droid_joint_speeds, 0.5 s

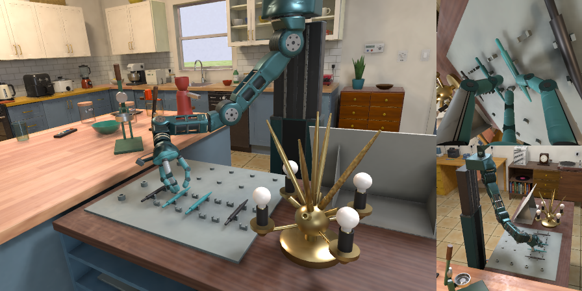R joints 46 39 53 65 -89 115, 534 -226 60, 18 48 -86, -85 -37 -38, 28, tips 0 -22 153, 19 11 153, -19 11 152. Torso joints 743. Base. Camera 1201 335 481, -82 -48 -31, -49 87 -6

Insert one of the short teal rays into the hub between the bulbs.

[0.00, 0.02, -0.15, 0.00, 0.05, -0.11, 0.81, 0.000, 0.000, 0.000, 0.000, 0.000, 0.000, 0.000, 0.000, 0.000, 0.000, 0.000, 0.000, 0.000]
